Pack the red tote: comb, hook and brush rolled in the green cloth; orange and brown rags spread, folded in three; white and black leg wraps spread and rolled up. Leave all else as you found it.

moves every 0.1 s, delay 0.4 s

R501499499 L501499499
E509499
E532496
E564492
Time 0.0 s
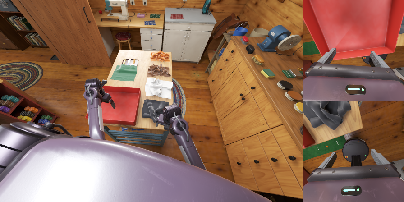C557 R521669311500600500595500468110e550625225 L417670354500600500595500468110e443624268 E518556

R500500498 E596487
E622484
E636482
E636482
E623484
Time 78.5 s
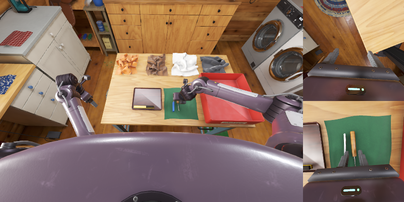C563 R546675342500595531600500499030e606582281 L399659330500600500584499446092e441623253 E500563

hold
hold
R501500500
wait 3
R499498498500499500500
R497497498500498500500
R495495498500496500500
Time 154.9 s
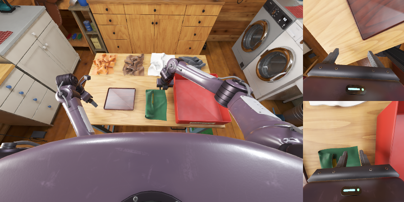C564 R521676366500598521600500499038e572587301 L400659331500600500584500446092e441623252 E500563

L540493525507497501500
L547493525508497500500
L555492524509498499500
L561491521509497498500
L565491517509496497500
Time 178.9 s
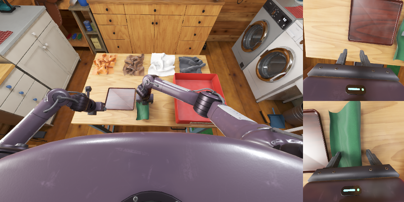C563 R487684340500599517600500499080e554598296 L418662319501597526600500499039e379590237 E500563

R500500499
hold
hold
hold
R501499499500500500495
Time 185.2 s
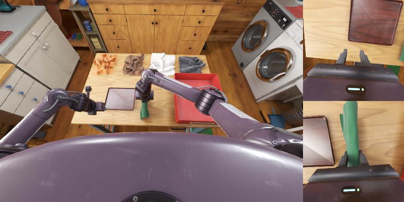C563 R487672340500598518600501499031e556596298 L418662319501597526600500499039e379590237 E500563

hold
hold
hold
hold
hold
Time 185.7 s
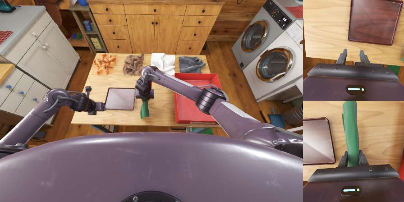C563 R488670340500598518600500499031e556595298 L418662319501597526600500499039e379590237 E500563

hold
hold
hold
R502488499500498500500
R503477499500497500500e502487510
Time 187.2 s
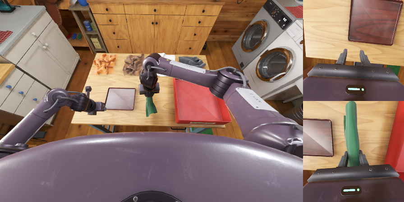C564 R497653340498598518599500511031e569577307 L418662319501596526600500499039e379590237 E500563

R532494498500484500500e532488489
R533495498500484500500
R533495498500485500500
R533496498500485500500
R533496498500484500500
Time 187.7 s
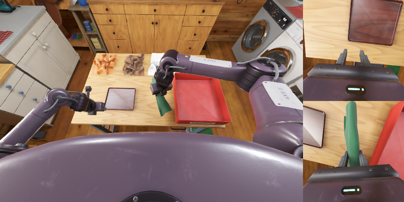C564 R513650339494598517593499537031e587566304 L418662319501596526600500499039e379590237 E500563

R532497498500484500500
R532497498500485500500
R532498498499485500500
R533498498500485500500
R533499498500485500500
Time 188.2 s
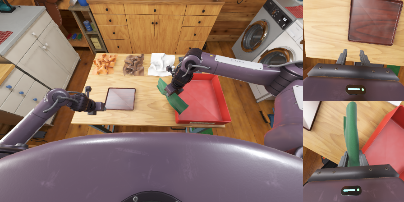C563 R531648338489598514578499563031e603563294 L418662319501597526600500499039e378590237 E500563

R533499498500485500500
R532500498500485500500
R532501497500485500500e511492486
R532502497500484500500
R532504497500484500500
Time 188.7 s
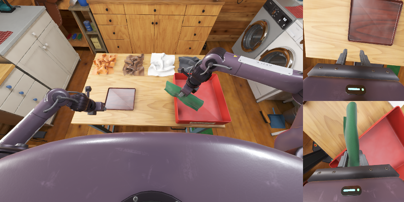C563 R548647338486598510556500583031e613559283 L418662319501597526600500499039e378590237 E500563

R532505497500485500500
R531507496500485500500
R530510496500485500500
R528514496500485499500
R524518496500486499500
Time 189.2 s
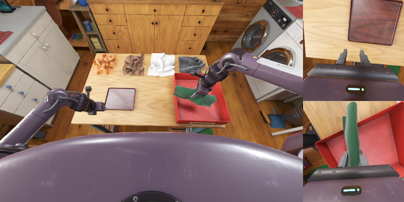C563 R566649337483598505529500596031e619557275 L418662319500596526600500499039e378590237 E500563

R514519496500491500500
R504518498
R500518497
R499518497
R499517498
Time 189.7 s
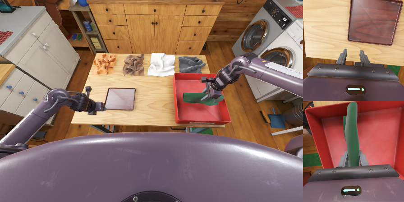C563 R581657335482598500503500600031e620558273 L418662319500597526600500499039e378590237 E500563

R499517498
R500518497
R500517497e496504505
R500513494
R499508491
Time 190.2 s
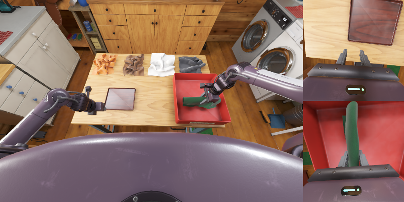C563 R581667334482598500501500600031e618562275 L418662319500596526600500499039e378590237 E500563

R499507489
R500506489
R500506489
R500507489
R500507489
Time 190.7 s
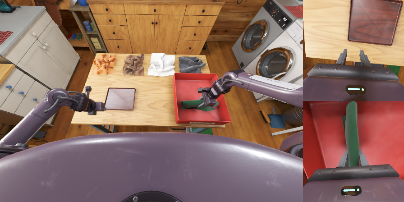C563 R581675331483598500501500600031e618564275 L418662319500597526600500499039e378590237 E500563

R500506489
R500505490
R500503490
R500502490
R500503490
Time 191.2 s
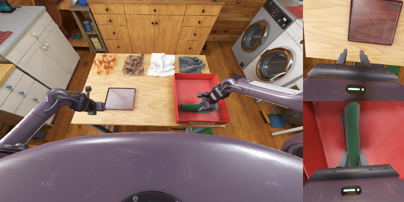C563 R581679326482598500502500600031e619565272 L418662319500597526600500499039e378590237 E500563

R500504490
R500504489
R500505488
R500505492
R501504493
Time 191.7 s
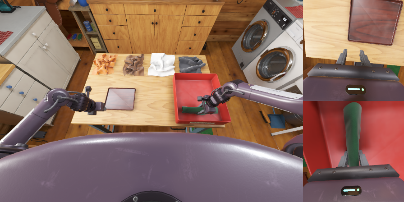C563 R581681322482598501502500600031e620565270 L418662319500596526600500499039e378590237 E500563

R501504495
hold
hold
hold
hold
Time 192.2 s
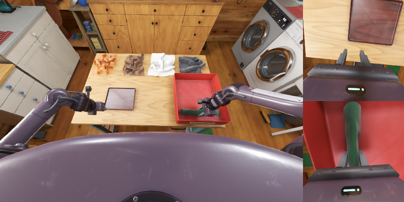C563 R581682318482598501502500600031e621564268 L418662319501596526600500499039e378590237 E500563

hold
hold
hold
hold
R501502497
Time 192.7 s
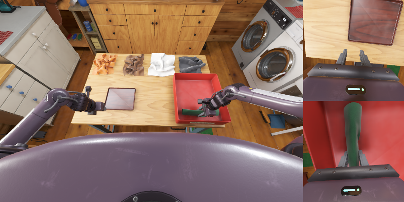C563 R581682318482598500502500600031e621564268 L418662319501596526600500499039e378590237 E500563

R501501496
R501501496
R501500496
R500500495
R500500494
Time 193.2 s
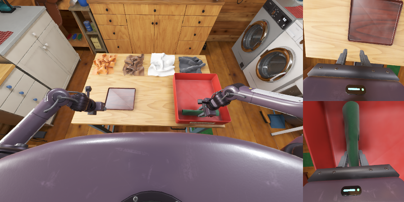C563 R581682318482598500502500600031e621564268 L418662319501597526600500499039e378590237 E500563

R500500494
R500500494
R500500494
R500500494
hold
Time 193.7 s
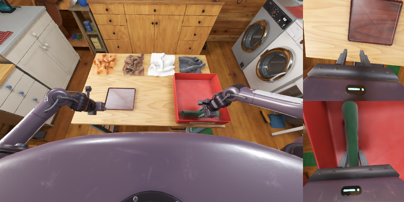C563 R581681316482598500502500600031e622564266 L418662319500596526600500499039e378590237 E500563

hold
hold
hold
R500501499500499500510
R500501499500499500503
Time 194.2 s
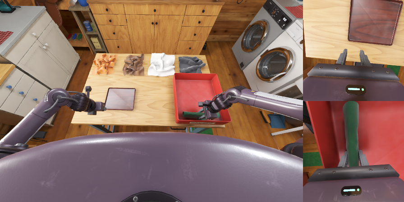C563 R581681314482598500502500600031e622563265 L418662319500597526600500499039e378590237 E500563

R500500499500500500509
hold
hold
hold
hold
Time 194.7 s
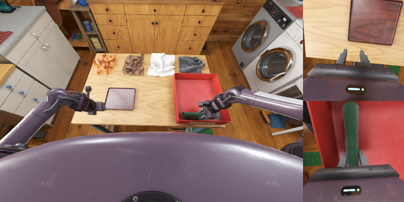C563 R581682313482598500501501600041e622564265 L418662319500596526600500499039e378590237 E500563

hold
R500500499501500500506
hold
R500499498500500500506
R499499499
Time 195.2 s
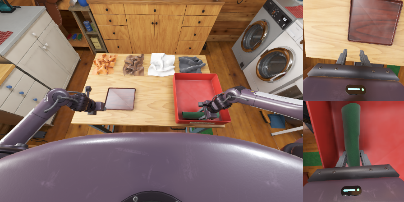C563 R581682314482598500501500600040e622564265 L418662319500596526600500499039e378590237 E500563

hold
hold
R500499499
R501493499
R502486499500500500503
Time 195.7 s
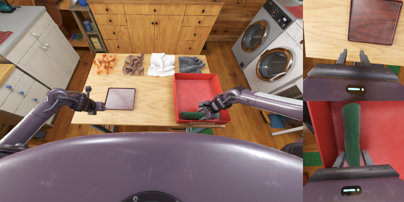C563 R581682314482598500501500600052e622564265 L418662319500597526600500499039e378590237 E500563

R502483499
R502482499
R501482500
R501482499500500500497
R500477502501503500500
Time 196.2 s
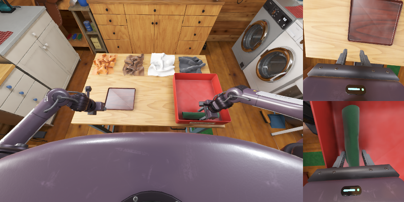C563 R581678313482598500501500600052e623561263 L418662319500597526600500499039e378590237 E500563

R497470507501507500495
R492469512501509501500
R488471517502509501500
R485477521502509500496
R482481524502509500500e495498518
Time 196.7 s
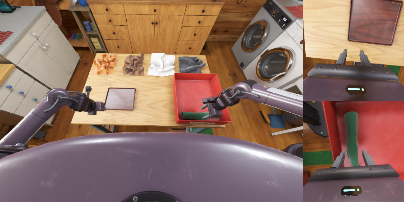C563 R581666314482598502505499600055e625557258 L418662319500597526600500499039e378590237 E500563

R480485527502509501497
R479488527502509501495
R479492527502509501497
R480494527502509501500
R486496518502506500500
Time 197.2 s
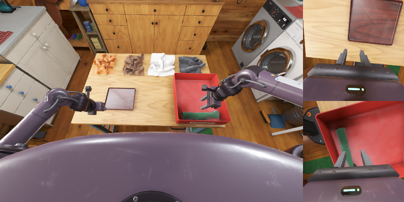C563 R574653326482598509522495597043e624556264 L418662319500597526600500499039e378590237 E500563

hold
R500499499
hold
hold
R500496499e499496503 L500497499e501498503
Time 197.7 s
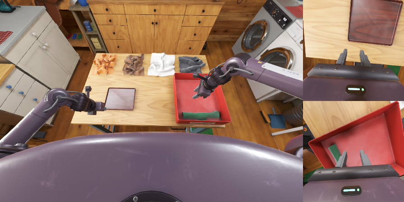C564 R565650339483598514536493593040e620557273 L418662319500597526600500499039e378590237 E500563

R500490499e499489503 L500490499e501492503
R499482499e499484502 L500482499e501485503
R500476499e499481501 L500476499500500500500e501481504
R500475499e499479501 L500474499e501480504
R500478498e499479502 L500478499e501481502
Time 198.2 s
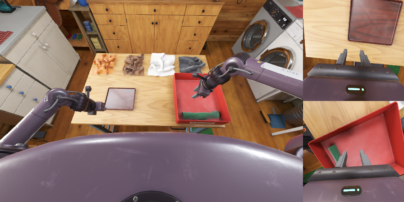C563 R565649339483598514536493593040e620556273 L418662319500597526600500499039e378589237 E500563

R500480499e499480502 L500480499e501482502
R500481499e499481502 L500481499e501482502
R500481499e499481502 L500480499e501482502
R501480499e499482502 L500481498e501482502
R500480499e499482502 L500481498e501482502
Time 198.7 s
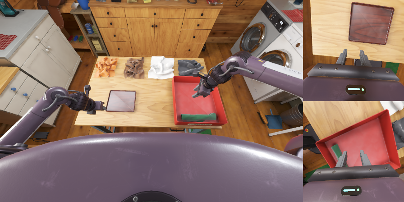C563 R565648339483597514536493593040e620555273 L418660319500597526600500499039e378589238 E500563

R500484499e498483502 L500484499e502483501
R500492499e498488503 L500491499e503489500
hold
hold
hold
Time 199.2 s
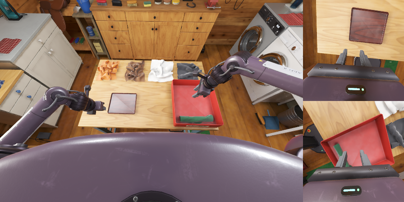C563 R565648339483597514536493593040e620556273 L418660319500597526600500499039e378589237 E500563

R500498499 L499499499
hold
B500502500
B499507500
B499514500
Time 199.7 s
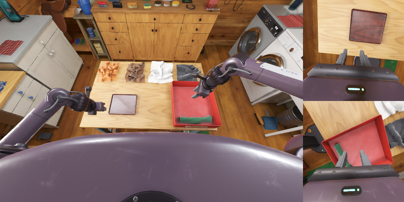C563 R565650339483598514536493593040e620557273 L418662319500597526600500499039e378590237 E500563

B499520500
B498526500
R496498499500500500500 B497532500
B497538500
B497542500
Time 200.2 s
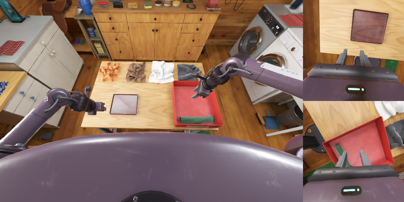C563 R564650339483597514536493593040e618557273 L417662319500597526600500499039e377590237 E500563

B497547500
B496551501
B496555501
B495558500
B495560500
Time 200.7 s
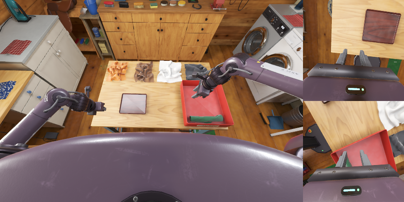C563 R564650339482597514536493593040e619557273 L418662319500597526600500499039e378590237 E500563

B495562500
B496563500
B495564500
B495564500
B495564500
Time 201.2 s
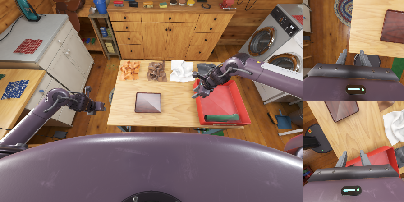C563 R565650339483597514536493593040e620557273 L418662319500597526600500499039e378590237 E500563

B496562500
B495560501
B495557501
R502500499 B496554500
B497550500
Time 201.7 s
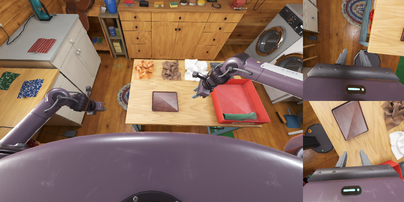C563 R565650339483597514536493593040e620557273 L418662319501597526600500499039e379590237 E500563

B497546500
B497542500
B497537500
B497531500
B498525500
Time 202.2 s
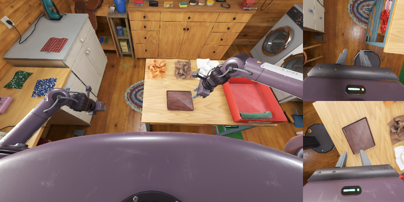C563 R565650339483598514536493593040e620557273 L418662319501597526600500499039e379590237 E500563

B499519500
B499512500
B499506500
B500503498
B500504493
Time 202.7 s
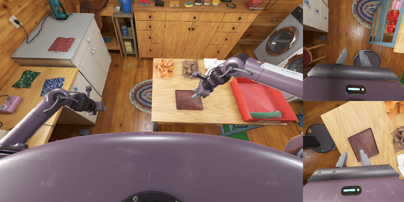C563 R565650339483598514536493593040e621557274 L419662319501597526600500499039e379590237 E500563

B500508487
B500512480
B501517473
B501521467
B501524461
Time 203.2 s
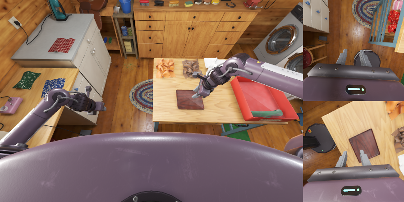C563 R564650339482597514536493593040e618557273 L418662319500597526600500499039e377590237 E500563

B501527455
B501531449
B501534444
B502537439
B503540435
